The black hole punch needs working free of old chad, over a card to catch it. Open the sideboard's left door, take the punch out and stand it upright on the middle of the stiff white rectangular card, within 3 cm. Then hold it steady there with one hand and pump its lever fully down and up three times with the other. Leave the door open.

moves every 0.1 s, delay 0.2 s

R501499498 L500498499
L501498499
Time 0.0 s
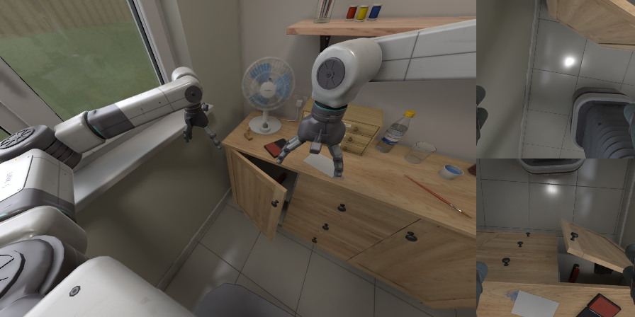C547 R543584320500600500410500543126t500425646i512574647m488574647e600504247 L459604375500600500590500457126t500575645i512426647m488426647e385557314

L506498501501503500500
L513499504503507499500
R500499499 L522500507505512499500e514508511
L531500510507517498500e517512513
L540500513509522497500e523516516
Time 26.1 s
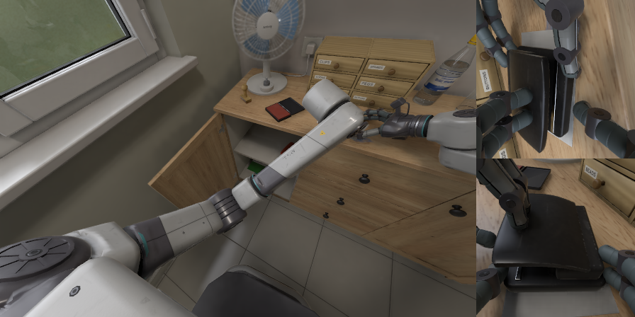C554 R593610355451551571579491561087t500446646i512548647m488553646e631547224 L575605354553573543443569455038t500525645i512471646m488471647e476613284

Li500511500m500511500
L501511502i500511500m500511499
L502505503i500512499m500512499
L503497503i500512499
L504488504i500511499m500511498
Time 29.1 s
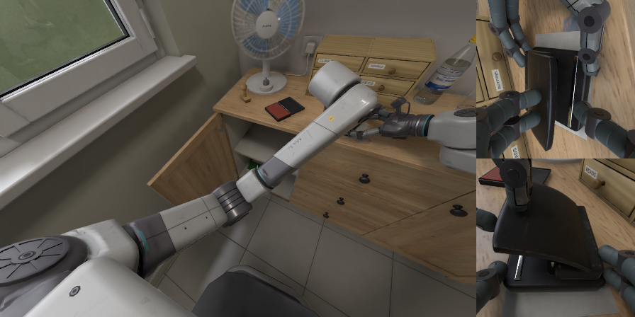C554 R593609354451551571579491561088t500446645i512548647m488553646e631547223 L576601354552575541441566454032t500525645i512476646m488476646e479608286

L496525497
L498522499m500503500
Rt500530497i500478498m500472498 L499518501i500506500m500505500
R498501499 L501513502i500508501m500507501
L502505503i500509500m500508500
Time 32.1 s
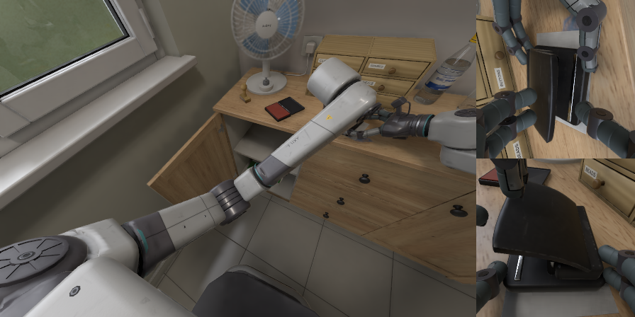C554 R592609354451551571579491561090t500444645i512548647m488554646e631546222 L573595352551575541441566453044t500531645i512470646m488470647e476608289

Rt500498500i500502500m500502500 L466468482504500494500
Rt500494500i500508500m500506500 L471470486504500495500
R499499500t500493500i500510500m500508500 L478478490503500497500
Rt500496500i500509500m500505500 L489488495502500498500
Rm500501500
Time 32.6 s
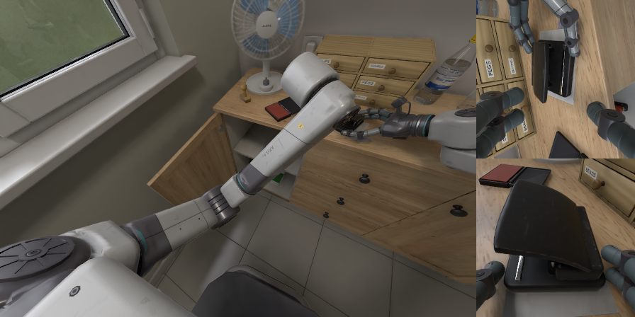C554 R593609354451551571579491561100t500440645i512554647m488559646e631547223 L558582344556569545446572457059t500539645i512463646m488462647e470613287

hold
hold
hold
R500495497500500499500t500498500i500502499m500502500
R502490495501499498500t500493500i500508499m500507500
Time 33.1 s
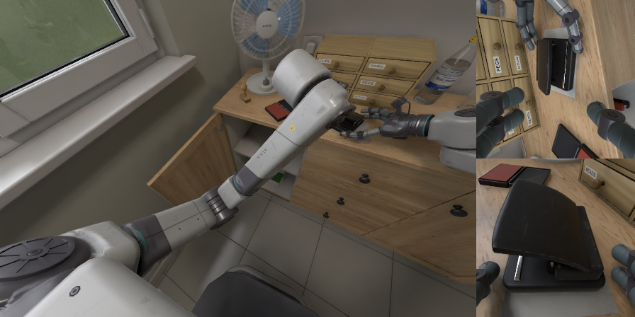C554 R593609354451551571579491561107t500437645i512561647m488562646e631547223 L557581344557568546447573458060t500539645i512463646m488462647e469614287

R505482491502498497500t500489501i500513500m500510501 L498498499
R507475487503497496500i500510500m500510500
R511468483504495494500t500495500i500505500
R515465480506494491500i500501500
R517464478507493490500 L499499500
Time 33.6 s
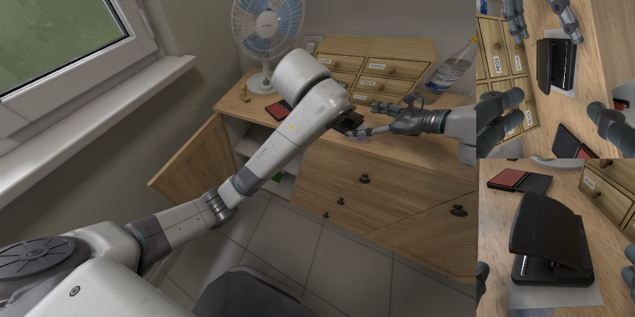C554 R597598348451551571574482565126t500426646i512574646m488574646e633541216 L557581343557568546447573458060t500539645i512463646m488462647e469614287

R515466478507492490500
R512472482506493492500
R508479488504495494500
R505488493
hold
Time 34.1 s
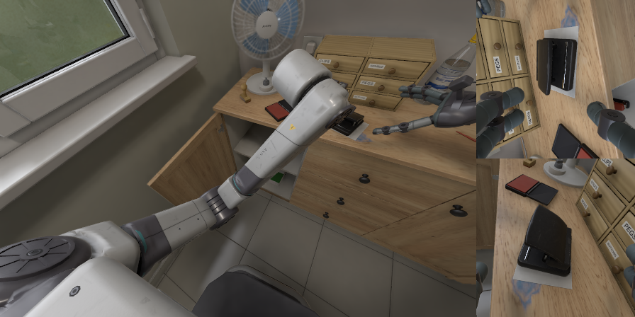C554 R603585340451551571564466569126t500425646i512574646m488574646e635535205 L557581344557568546447573458060t500539645i512463646m488462647e469614287

hold
hold
hold
hold
hold
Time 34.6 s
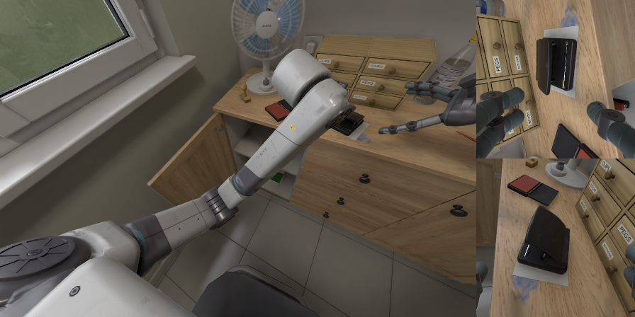C554 R604584339451551570563465569126t500425646i512574646m488574646e635534204 L557581344557568546447573458060t500539645i512463646m488462647e469614287

hold
hold
hold
hold
